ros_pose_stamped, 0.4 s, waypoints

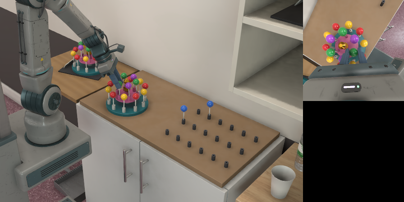R 397 -37 146, 29 -32 -90, -81 -59 -5, 25. Base. Camera -565 -1136 976, 61 58 -53, 69 -72 1
pose: {position: {x: 0.3971, y: -0.0367, z: 0.1463}, orientation: {x: 0.866, y: -0.448, z: 0.206, w: 0.079}}
gripper: {position: 0.0254}
base: {forward: 0.0000, left: 0.0000, turn_left: 0.000}

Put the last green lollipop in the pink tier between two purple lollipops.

pose: {position: {x: 0.3973, y: -0.0366, z: 0.1456}, orientation: {x: 0.869, y: -0.442, z: 0.207, w: 0.081}}
gripper: {position: 0.0364}
base: {forward: -0.0001, left: 0.0000, turn_left: 0.000}
